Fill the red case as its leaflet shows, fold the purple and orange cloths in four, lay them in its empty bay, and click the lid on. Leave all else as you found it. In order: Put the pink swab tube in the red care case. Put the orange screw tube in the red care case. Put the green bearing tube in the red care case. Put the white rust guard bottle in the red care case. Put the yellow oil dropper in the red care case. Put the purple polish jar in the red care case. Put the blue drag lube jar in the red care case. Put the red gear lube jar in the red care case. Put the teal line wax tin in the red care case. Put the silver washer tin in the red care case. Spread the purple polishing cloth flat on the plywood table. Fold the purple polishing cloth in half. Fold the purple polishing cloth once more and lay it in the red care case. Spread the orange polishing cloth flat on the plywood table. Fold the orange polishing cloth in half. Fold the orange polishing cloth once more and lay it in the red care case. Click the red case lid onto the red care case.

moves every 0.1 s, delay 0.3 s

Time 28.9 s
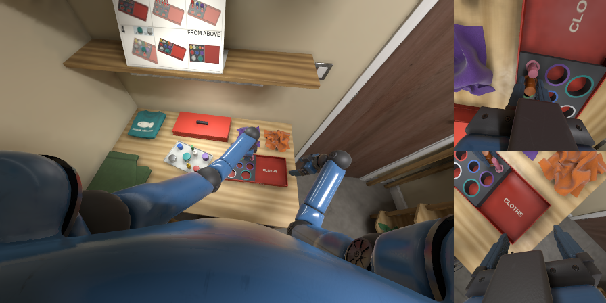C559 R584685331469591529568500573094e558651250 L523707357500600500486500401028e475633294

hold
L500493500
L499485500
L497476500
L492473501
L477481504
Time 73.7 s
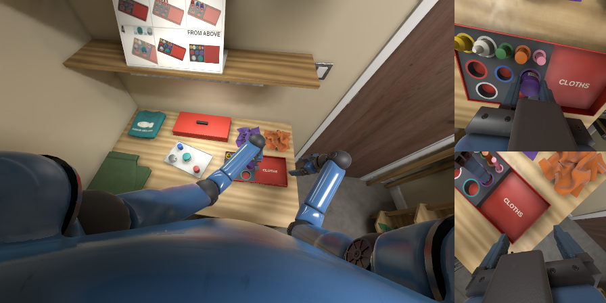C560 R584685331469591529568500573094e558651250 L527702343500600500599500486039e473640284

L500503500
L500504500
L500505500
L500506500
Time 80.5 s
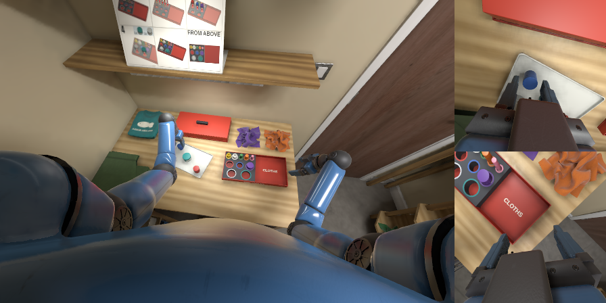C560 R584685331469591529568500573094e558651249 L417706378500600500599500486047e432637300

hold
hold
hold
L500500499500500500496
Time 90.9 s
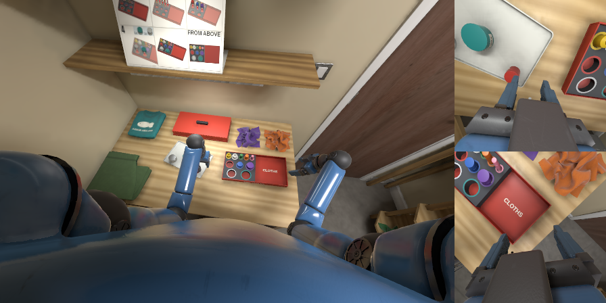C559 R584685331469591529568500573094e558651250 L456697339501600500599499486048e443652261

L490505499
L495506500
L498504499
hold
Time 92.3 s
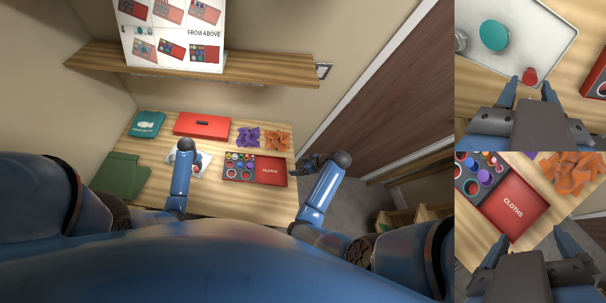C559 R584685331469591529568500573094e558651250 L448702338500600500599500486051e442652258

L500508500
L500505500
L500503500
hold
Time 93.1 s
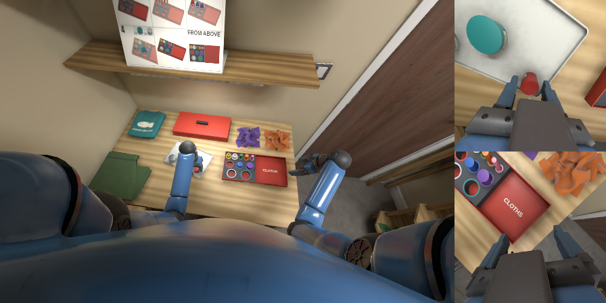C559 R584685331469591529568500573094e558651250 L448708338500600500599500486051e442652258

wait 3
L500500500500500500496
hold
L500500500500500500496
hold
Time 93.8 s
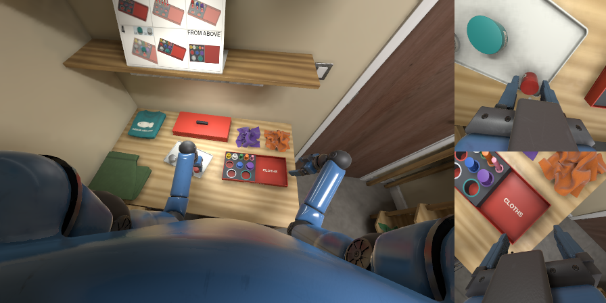C559 R584685331469591529568500573094e558651250 L448708338500600500599500486043e442652258

L500499500500500500496
hold
L500500500500500500496
hold
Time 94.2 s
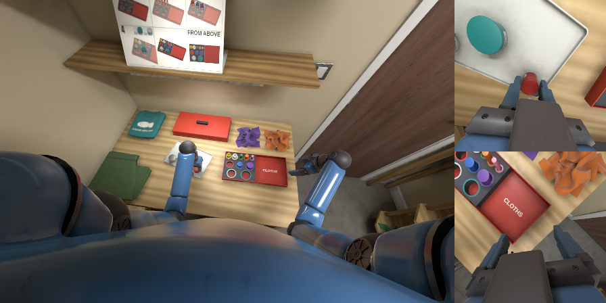C559 R584685331469591529568500573094e558651250 L448708338500600500599500486036e442652258

L500500500500500500496
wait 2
L500493499
L500485499
L502477500
L507473502
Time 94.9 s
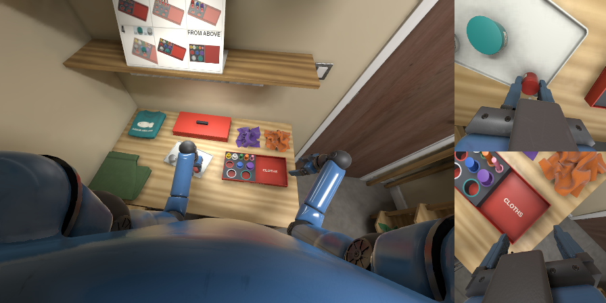C559 R584685331469591529568500573094e558651250 L448708338500600500599500486035e442652258

L522480504
L537491506
L544498508
L545499508
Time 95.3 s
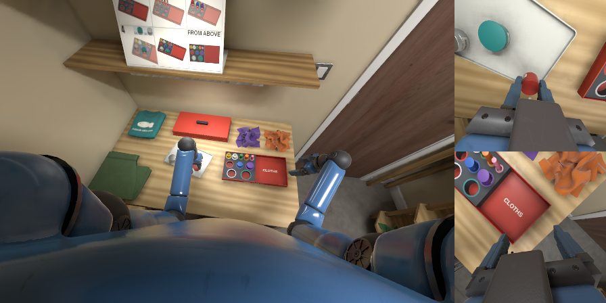C559 R584685331469591529568500573094e558651250 L450698339500600501599500486035e443652261

L544500508
L542500507
L538499507
L534499506
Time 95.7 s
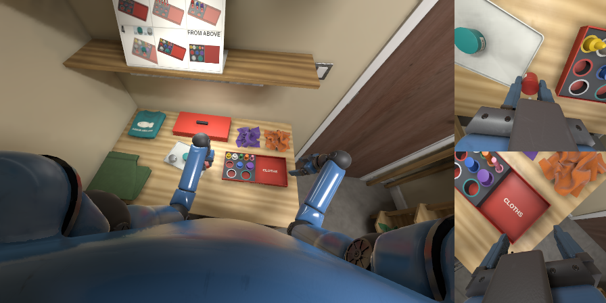C560 R584685331469591529568500573094e558651249 L469697341499600500599501486035e447651267

L531500505
L529500505
L525500505
L520502504
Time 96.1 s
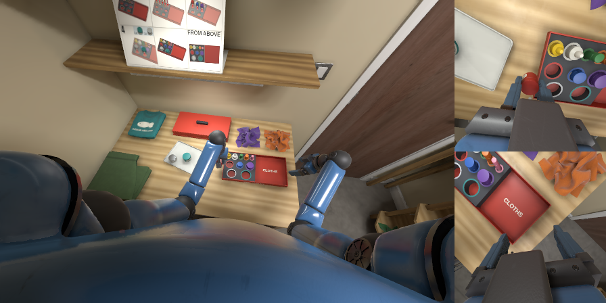C559 R584685331469591529568500573094e558651250 L486697344499600500599501486035e453649273

L513507502
L508510501
L503510500
L500508500
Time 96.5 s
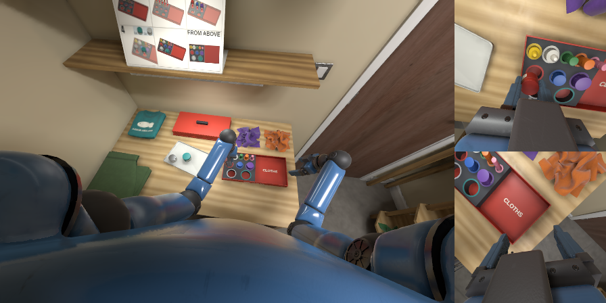C560 R584685331469591529568500573094e558651249 L496698346499600500599501486035e457647277

hold
L500501500
hold
hold
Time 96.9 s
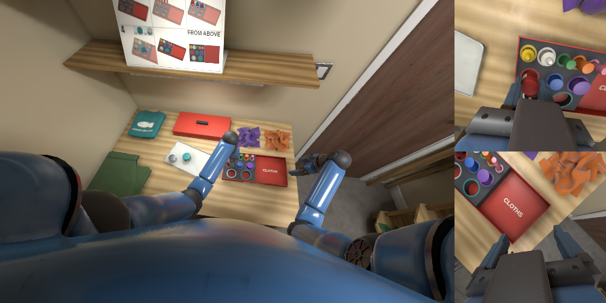C560 R584685331469591529568500573094e558651250 L497702346500600500599500486035e457647277

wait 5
L499501499
hold
L499501500
L500502500
L500503500
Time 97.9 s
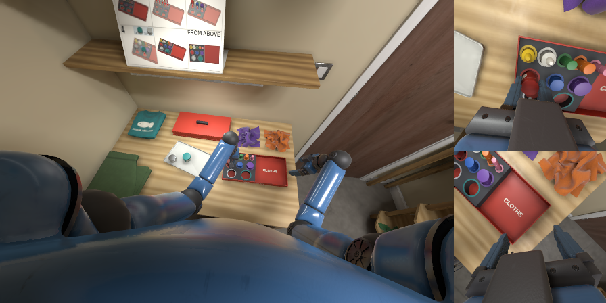C560 R584685331469591529568500573094e558651249 L497702346500600500599500486035e457647277

L500504500
L500505500
L500506500
L500506500
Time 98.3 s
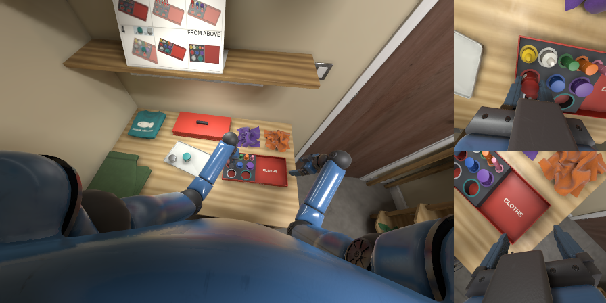C560 R584685331469591529568500573094e558651250 L497703346500600500599500486035e457647277

L500505500
L500504499
L500503499
L500502500
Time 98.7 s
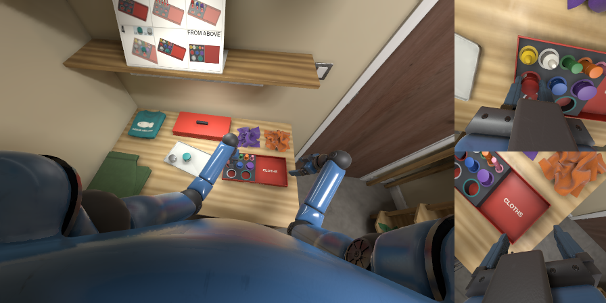C560 R584685331469591529568500573094e558651250 L497706347500600500599500486035e457647277

L500501500
hold
hold
L500500500500500500510
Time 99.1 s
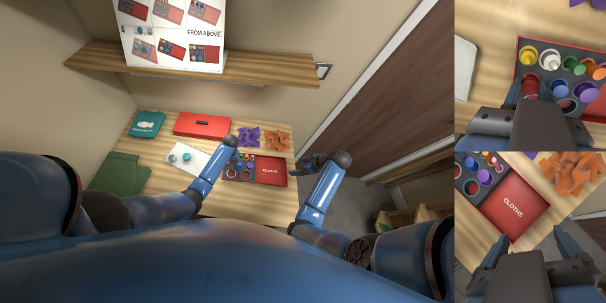C559 R584685331469591529568500573094e558651250 L497707346500600500599500486035e457647277

L500500500500500500506
hold
hold
hold
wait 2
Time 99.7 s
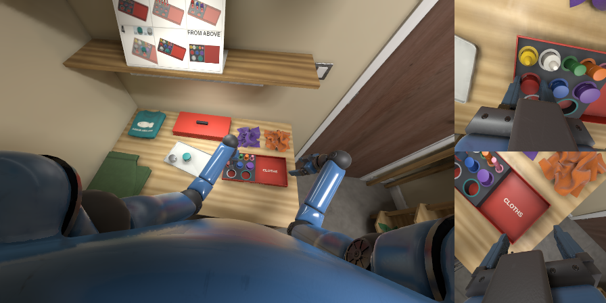C559 R584685331469591529568500573094e558651250 L497708346500600500599500486041e457647277

hold
L499494500
L499486500
L499478500
L495475500500500500503
L481481503
L466490506500500500506
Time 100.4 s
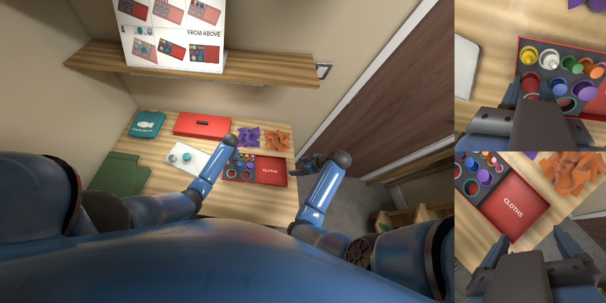C560 R584685331469591529568500573094e558651249 L497704346500600500599500486041e457647277

L458497508
L456499508500500500506
L456500507
L457500508500500500503
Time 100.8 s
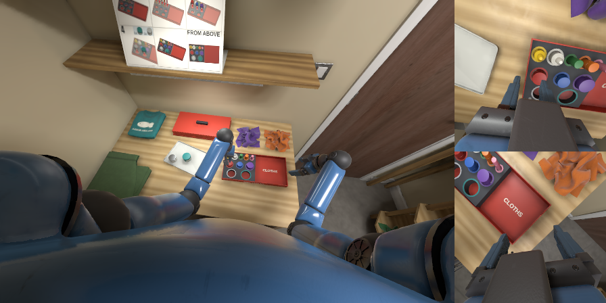C559 R584685331469591529568500573094e558651250 L486697348500600501599500486047e452648276

L457500508
L458500508500500501503
L460500507
L462500507
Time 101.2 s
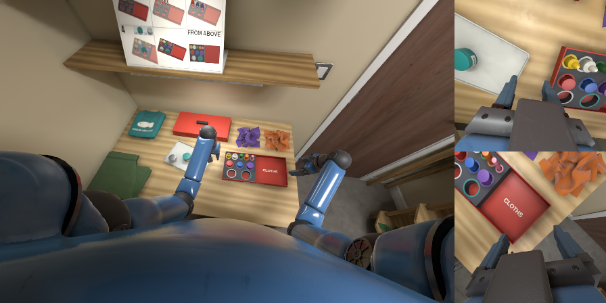C559 R584685331469591529568500573094e558651250 L467697352501600500599499486054e447649275

L465500506
L468500506500500500504
L471499505
L474499505
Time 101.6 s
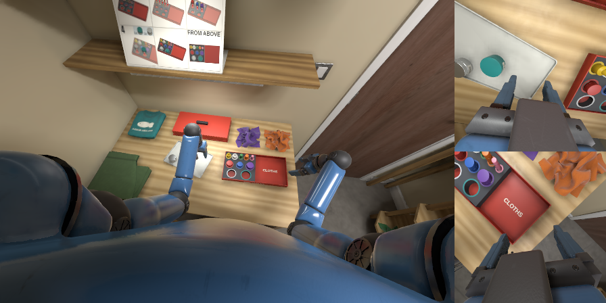C560 R584685331469591529568500573094e558651250 L450697355500600500599500486057e443649276

L478500504
L481501504
L484503503
L487504502500500501503
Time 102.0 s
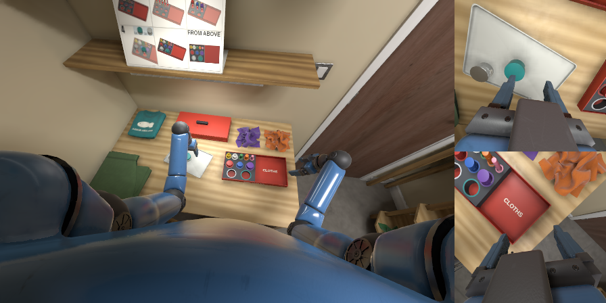C559 R584685331469591529568500573094e558651250 L438697358501600500599499486061e440648279

L492506501
L497506500
L499503500
hold
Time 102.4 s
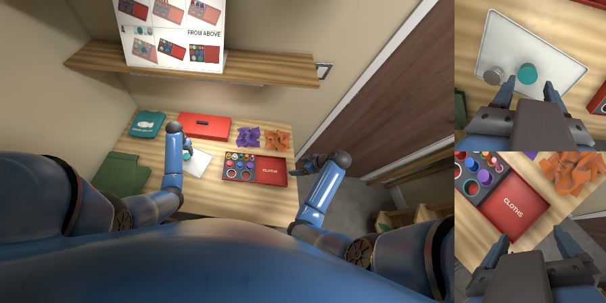C560 R584685331469591529568500573094e558651249 L431698359500600500599500486061e438648280

hold
L500500500
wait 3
L500504500
L500509500
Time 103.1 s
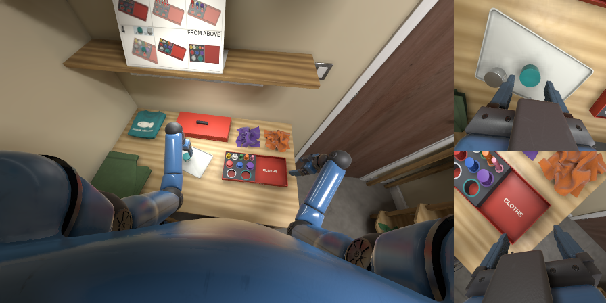C560 R584685331469591529568500573094e558651250 L431700359500600500599500486064e438648280

L500512499
L500513499
L500512500
L500510500
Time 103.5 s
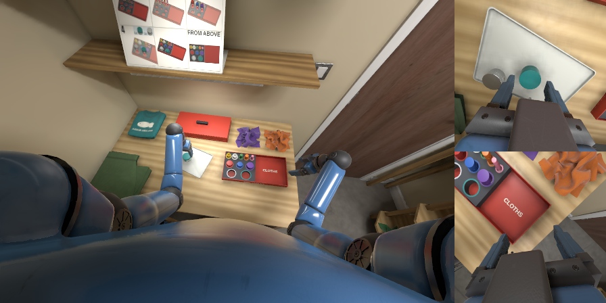C559 R584685331469591529568500573094e558651250 L431703359500600500599500486064e438648279

L500507500
L500505500
hold
hold
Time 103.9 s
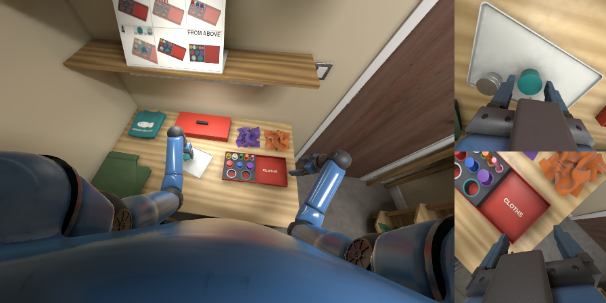C560 R584685331469591529568500573094e558651249 L431708359500600500599500486064e438648279

L500500500
hold
L500500500500500500495
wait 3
L500499499500500500495
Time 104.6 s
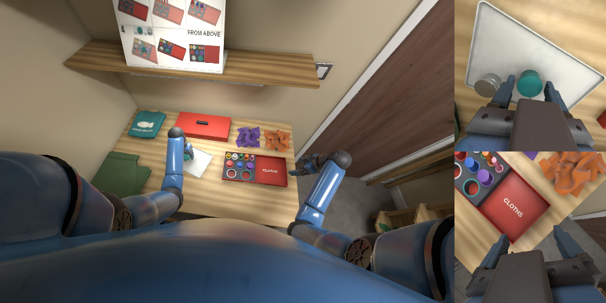C559 R584685331469591529568500573094e558651250 L431709359500600500599500486064e438648279

hold
L500500500500500500495
hold
L500500500500500500495
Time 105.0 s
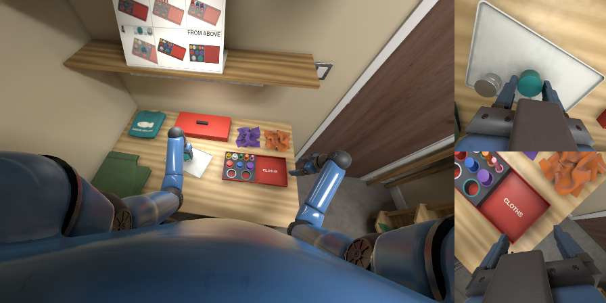C560 R584685331469591529568500573094e558651250 L431708359500600500599500486054e438648279

hold
L500500500500500500495
hold
hold
